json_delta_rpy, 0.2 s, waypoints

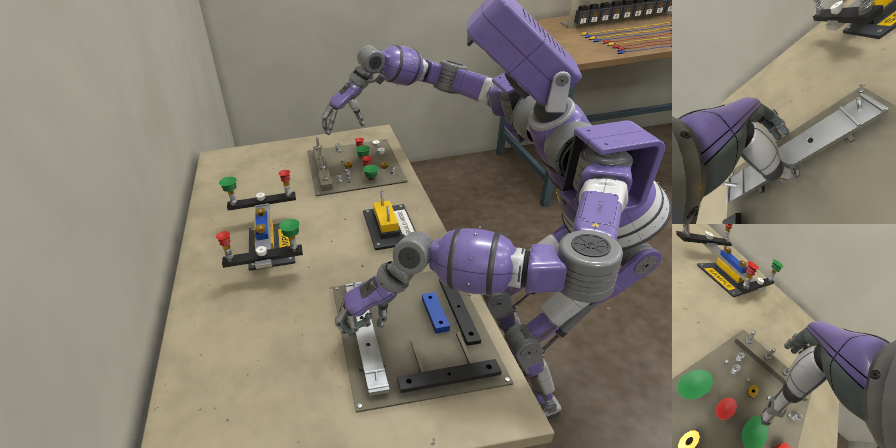R 549 -420 151, 0 0 -100, 98 18 0, 96, tips 15 -12 123, 21 106 124, 4 106 125, -13 107 122. L 627 311 40, 0 0 -100, -100 0 0, 52, tips 15 -13 124, 23 -80 125, 6 -80 126, -10 -40 66. Base. Camera 706 982 825, -5 -80 -60, -99 13 -9

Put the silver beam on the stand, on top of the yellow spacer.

{"right": {"position": {"x": 0.1, "y": 0.1, "z": -0.1}}, "left": {"position": {"x": 0.0, "y": -0.1, "z": -13.0}, "rotation": {"roll": -0.5, "pitch": -0.1, "yaw": 0.0}, "thumb": {"thumb_x": 0.1, "thumb_y": 0.0, "thumb_z": 0.0}, "middle": {"middle_x": 0.0, "middle_y": -0.2, "middle_z": 0.0}, "ring": {"ring_x": 0.0, "ring_y": 0.0, "ring_z": 0.4}}, "base": {"forward": -0.1, "left": -0.1, "turn_left": 0.0}}
